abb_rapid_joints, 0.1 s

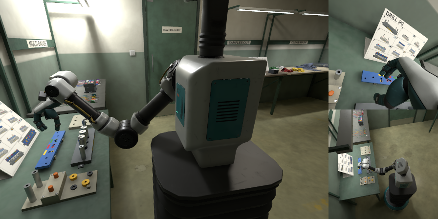R joints 39 3 101 -6 -103 10, 563 -273 221, 0 0 -100, 97 -26 0, 45, tips 15 17 124, 23 76 125, 6 77 125, -10 40 66, -21 39 60. Torso joints 397. Base. Camera 198 423 555, -16 -91 -38, -98 18 0
MoveAbsJ [39.5,2.9,100.6,-6.3,-103.0,10.4], vmax, fine, tool0;
g_MoveTo 44.7;
Set_thumb [14.6,17.0,124.4];
Set_index [23.4,76.3,125.3];
Set_middle [5.8,77.0,125.4];
Set_ring [-9.8,40.4,65.7];
Set_little [-21.4,38.8,59.9];
Set_torso [397.2];
Set_base [0.0,0.0,0.0];

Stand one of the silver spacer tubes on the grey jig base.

MoveAbsJ [40.3,3.0,101.5,-6.3,-104.1,10.2], vmax, fine, tool0;
g_MoveTo 45.0;
Set_index [23.4,76.2,125.3];
Set_middle [5.8,76.9,125.4];
Set_little [-21.2,38.7,59.9];
Set_torso [372.0];
Set_base [0.0,0.1,0.0];
